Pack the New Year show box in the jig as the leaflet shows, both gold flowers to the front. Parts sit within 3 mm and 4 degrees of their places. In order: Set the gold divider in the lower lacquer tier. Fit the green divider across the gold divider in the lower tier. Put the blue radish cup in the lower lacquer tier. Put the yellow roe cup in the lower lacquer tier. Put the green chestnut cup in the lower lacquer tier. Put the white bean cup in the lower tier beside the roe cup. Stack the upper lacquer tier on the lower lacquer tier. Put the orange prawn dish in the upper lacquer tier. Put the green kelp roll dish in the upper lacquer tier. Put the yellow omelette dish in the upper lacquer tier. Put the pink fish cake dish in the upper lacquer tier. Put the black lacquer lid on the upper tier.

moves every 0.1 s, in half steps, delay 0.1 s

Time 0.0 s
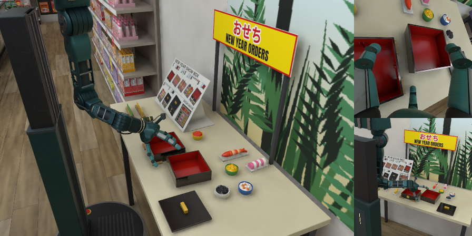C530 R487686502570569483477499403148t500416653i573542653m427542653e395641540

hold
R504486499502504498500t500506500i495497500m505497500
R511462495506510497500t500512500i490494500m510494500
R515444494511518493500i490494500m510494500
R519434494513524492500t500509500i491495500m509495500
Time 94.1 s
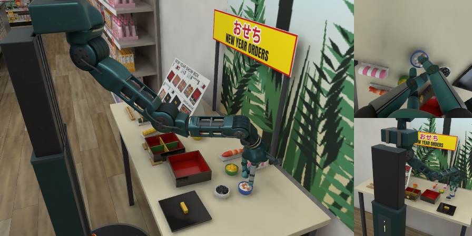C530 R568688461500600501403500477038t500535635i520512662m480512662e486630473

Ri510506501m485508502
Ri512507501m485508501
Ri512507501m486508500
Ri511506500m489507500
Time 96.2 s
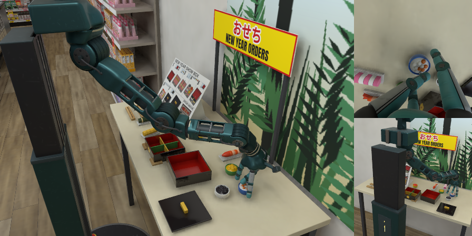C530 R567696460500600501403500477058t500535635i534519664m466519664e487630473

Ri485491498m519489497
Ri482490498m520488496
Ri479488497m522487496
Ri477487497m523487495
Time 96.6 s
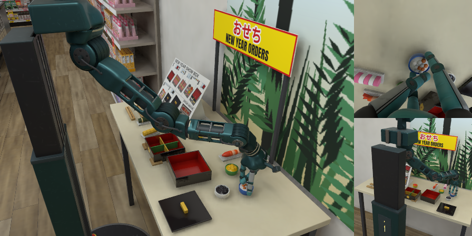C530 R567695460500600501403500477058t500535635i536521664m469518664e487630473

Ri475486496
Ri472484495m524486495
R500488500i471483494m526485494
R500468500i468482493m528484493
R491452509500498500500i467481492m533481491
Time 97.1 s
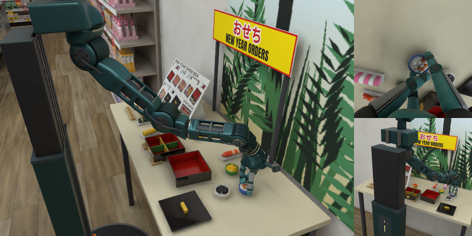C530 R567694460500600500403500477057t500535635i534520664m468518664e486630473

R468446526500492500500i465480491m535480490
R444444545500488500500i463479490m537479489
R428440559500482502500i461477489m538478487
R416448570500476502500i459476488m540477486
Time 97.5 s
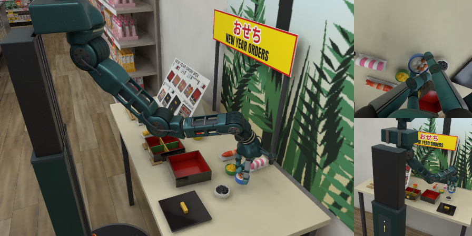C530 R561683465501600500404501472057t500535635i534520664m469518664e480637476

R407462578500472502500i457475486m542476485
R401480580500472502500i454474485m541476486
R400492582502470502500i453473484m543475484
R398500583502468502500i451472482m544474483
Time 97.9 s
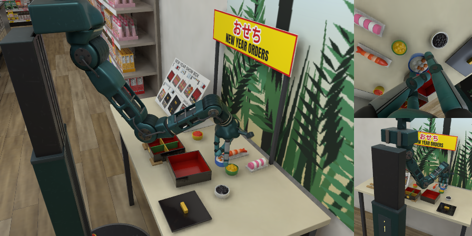C530 R541675481501600499411501455057t500535635i534520664m469518664e467648483

R398500583500468502500i451472482m548472480
R400500582500466502500i450471481m550471478
R400502584502466502500m551470477
R400502584502468502500m552470476
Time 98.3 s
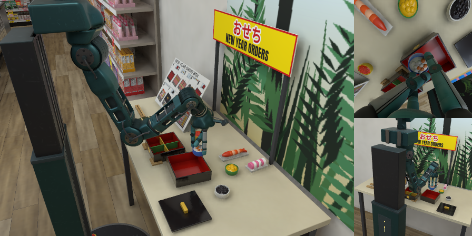C530 R520674498501600499424500435057t500535635i534519664m469518664e452655489

R400502584502468502500
R400502582502468502500
R398506583500470502500
R400512582500474502500
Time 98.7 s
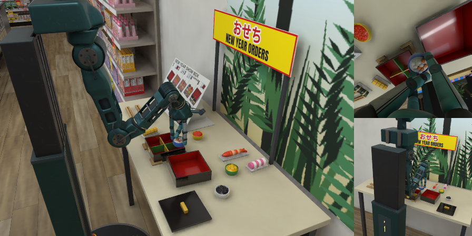C530 R498675516501600500441500419056t500535635i534520664m469518664e437659493

R405520578502476502500
R416526570502480502500
R432526558502486502500
R455520538502492500500
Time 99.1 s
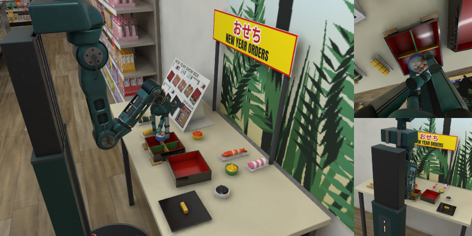C530 R477678532501600499456499410056t500535635i534520664m469518664e423660490

R480510517
hold
hold
hold
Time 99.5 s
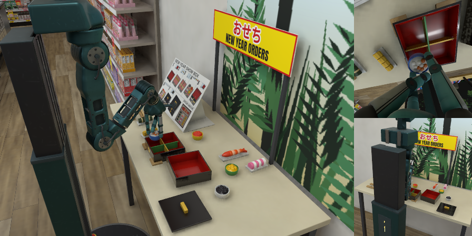C530 R471681537501600500460500409056t500535635i534520664m469518664e420660488

R498508500500496502500
R496518499
R498528500500498500500
R500530500
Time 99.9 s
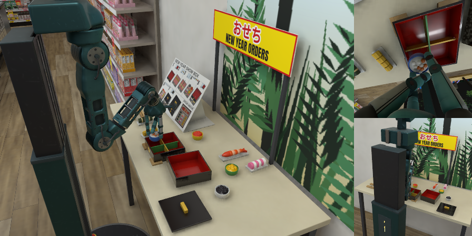C530 R471683537500600500461500408056t500535635i534520664m469518664e419660487

R500530500
R500530500
R500528500
R500522500
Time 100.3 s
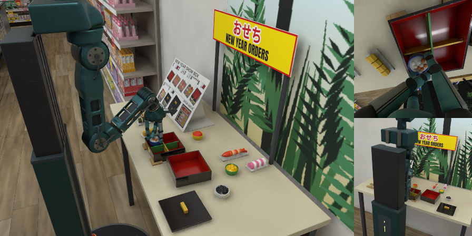C530 R471690537500600500461500408056t500535635i534520664m469518664e416660485

R500518500
R500514500
hold
hold
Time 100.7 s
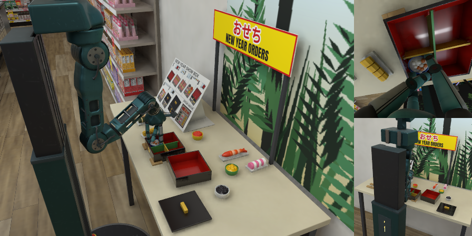C530 R471694537500600500461500408056t500535635i534520664m469518664e414660484

hold
Ri502501500m499500500
Rm498501500
Ri502501500
Ri502501500m498501500
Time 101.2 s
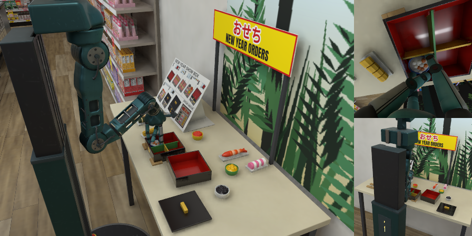C530 R471694537500600500461500408060t500535635i536521664m468519664e414659484

Ri502501500m498501500
Ri502501500
Rm498501500
Ri502501500
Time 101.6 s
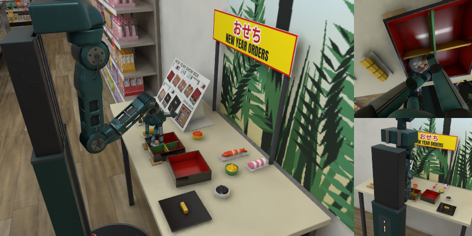C530 R471694537500600500462500408061t500535635i537522664m467519664e414660484

hold
Rm498501500
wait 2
R500478500i503502500m497502500
R500456500
R500446500m497502500
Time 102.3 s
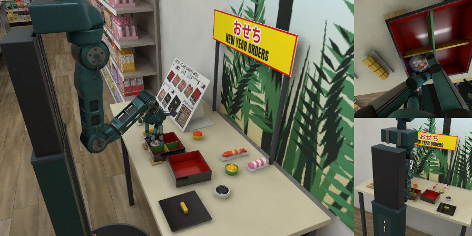C530 R471691537500600500462500408063t500535635i538522664m465520664e415660484

R504450501500500498500i503502500m497502500
R523462509507500493500i501501500m497502500
R544476518514502486500i501501500m499501500
R558482522521504477500i501501500m499501500
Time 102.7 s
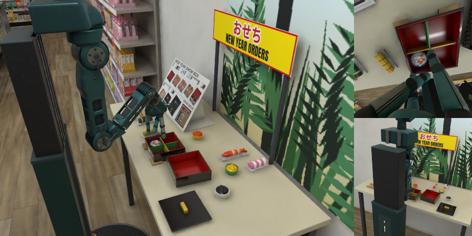C530 R474681538504600504461505408068t500535635i541524664m462522664e419660487

R564482523524506473500m499501500
R569482525522506473500i501501500
R579484531520508474500m499501500
R590494534512510483500i501501500m499501500
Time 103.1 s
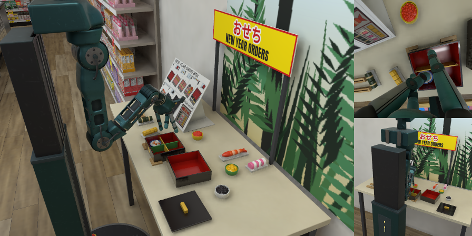C530 R489677544523595519461527412069t500535635i542524664m460523664e420660488

R596504537503510496500
R594518539492508511500i501501500m499501500
R584530535485508524500
R573534530480508530500i501501500m499501500
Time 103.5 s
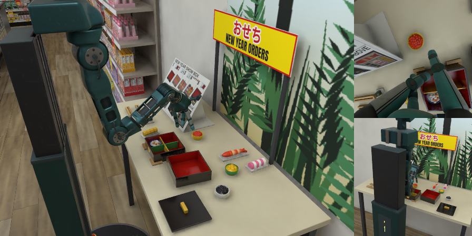C530 R509680552523596517454526415071t500535635i543525664m460523664e434659496

R563530525480506528500
R556526522483504524500i501501500m499501500
R548522518485502520500
R529514512492502511500i501501500m499501500
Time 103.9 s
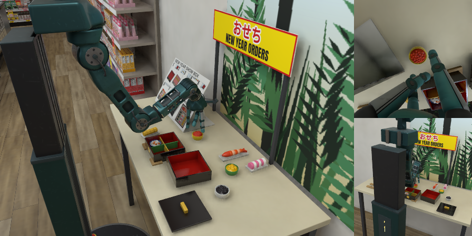C530 R523687558501600501448501415072t500535635i544525664m459524664e459650511

hold
Ri501501500m499501500
hold
R498502500
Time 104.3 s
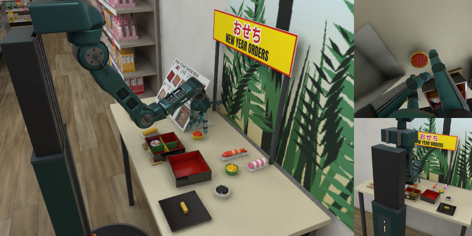C530 R524687558500600500447500415073t500535635i544526664m458524664e460649512

R498518500
R498534500
R498538500
R498530500
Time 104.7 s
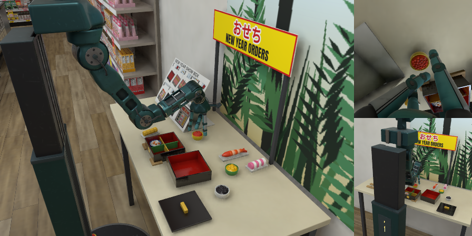C530 R524693558500600500447500415073t500535635i545526664m458524664e459650511

R500516500
hold
hold
R500500498
Ri473485499m527485498
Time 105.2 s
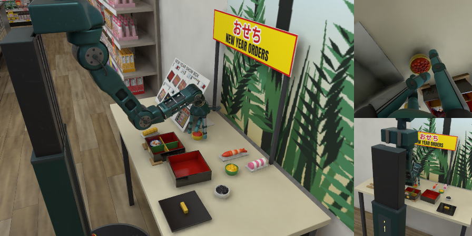C530 R524695558500600500447500415073t500535635i545526664m458524664e458650511

hold
hold
Ri480489497m518489497
Ri483490497m521488496
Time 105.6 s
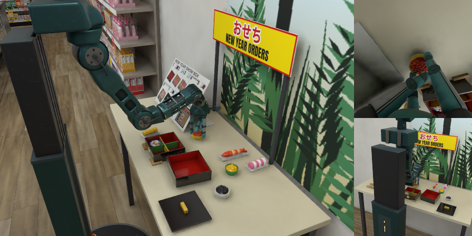C530 R524695558500600500447500415058t500535635i534519664m467519664e458650510

Ri481489497m523487495
Rm525486495
Ri477487496
Ri475485495m525485494
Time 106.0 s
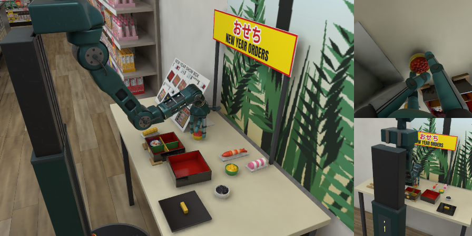C530 R524695558500600500447500415057t500535635i535520664m470517664e458650510

R500496500i472484495m526485494
R500478502i470483494m527484493
R498460498i468481493m529483492
R484452482500498500500i466480492m531482492
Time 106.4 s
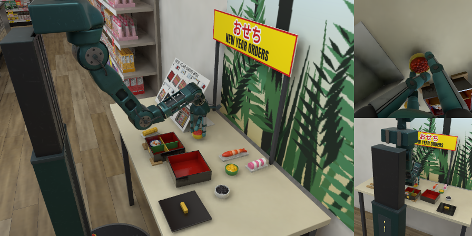C530 R524692558500600500447501415057t500535635i535520664m470518664e459650511

R467454463500496500500i464479490m533481490
R450454449500492500500i462478489m534480490
R443456440498490502500i460477488m535479489
R438464433498490502500i458476486m537478488
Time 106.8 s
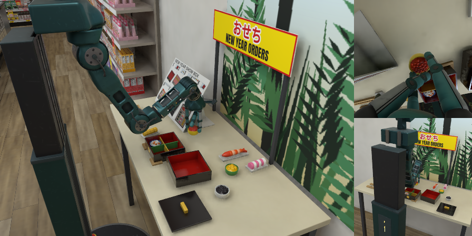C530 R516682550501600501451501413056t500535635i534520664m469518664e455652507

R435478431500490502500i456475485m539477487
R433492431500490502500i454473484m541476486
R435504431498490502500i452472482m543475484
R443512440498492502500i451472481m544475484
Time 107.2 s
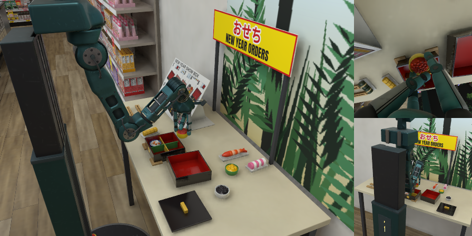C530 R502678535501600501457501410056t500535635i534519664m469518664e445657499

R456516454m545474483
R475512473500498502500m546473482
R491506491m547473482
R500502500m548472481
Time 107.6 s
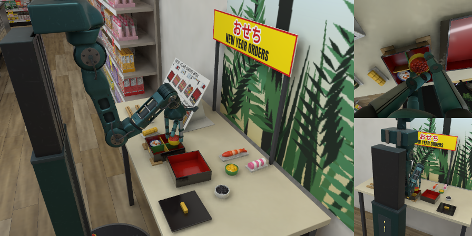C530 R494681526500600500460500408056t500535635i534519664m469518664e435659494

Rm548472480
hold
R500500500
R500508500
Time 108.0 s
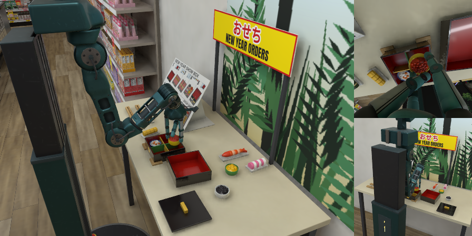C530 R494681526500600500460500408056t500535635i534520664m470518664e435659494

R500518502500498500500
R498528502
R500530500
R500530500
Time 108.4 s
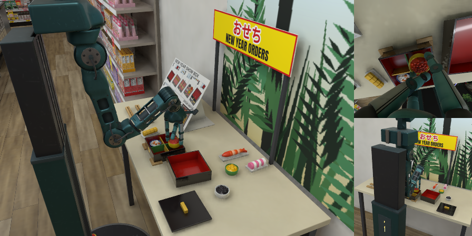C530 R494685527500600500461500408056t500535635i534520664m470518664e433660493

R500530500
R500528500
R500524498
R500518500
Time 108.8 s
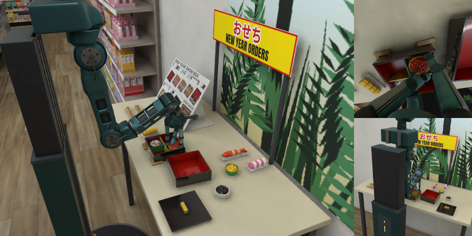C530 R494692527500600500461500408056t500535635i534520664m470518664e429660492

R500514500
hold
R500502500
hold
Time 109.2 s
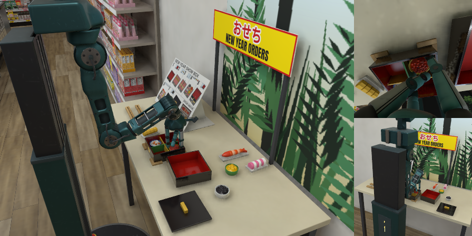C530 R494694527500600500461500408056t500535635i534520664m470518664e429660492

hold
Ri470483493m529483493
Ri502501500m498501500
hold
Ri502501500m498501500
Ri502501500m498501500
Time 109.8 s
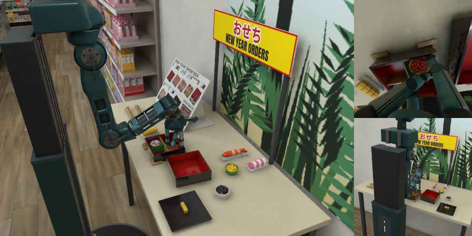C530 R494694527500600500461500408060t500535635i536521664m467519664e429660492

Ri502501500m498501500
Rm498501500
Ri502501500m498501500
Rm498501500
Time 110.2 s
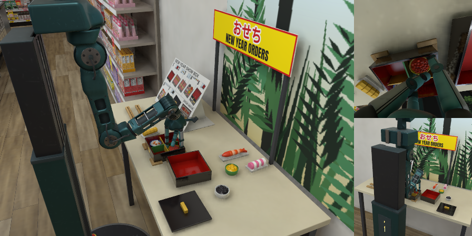C530 R494694527500600500461500408062t500535635i537521664m465520664e429660492

Ri502501500
Ri502501500
Rm498501500
R498496500i503502500m497502500
R498478500
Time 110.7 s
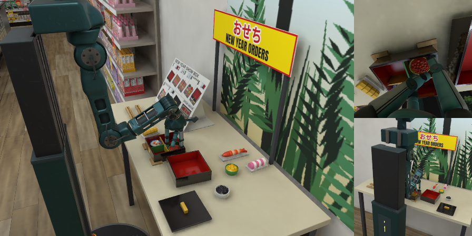C530 R494694527500600500461500408062t500535635i537522664m465520664e429660492

R500458500
R500448500i503502500
R503450496496500497500m497502500
R518470484487494490500m499501500
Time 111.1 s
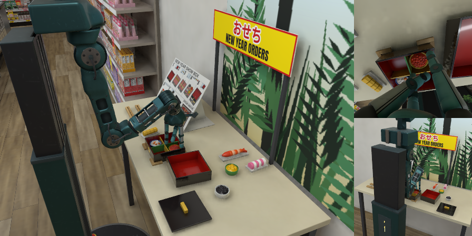C530 R494687527500600500461500408066t500535635i539523664m463522664e432660493

R536490470476486483500i501501500m499501500
R550496460465480477500m499501500
R557494453457476472500
R559488453453472472500i501501500
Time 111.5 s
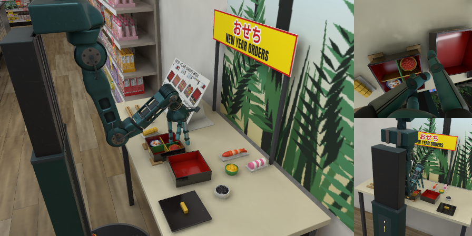C530 R501682521512598484469489406068t500535635i541524664m461522664e436659495

R558484455453470476500m499501500
R560482461454464480500i501501500
R559484465456460482500i501501500
R560484474455458486500m499501500
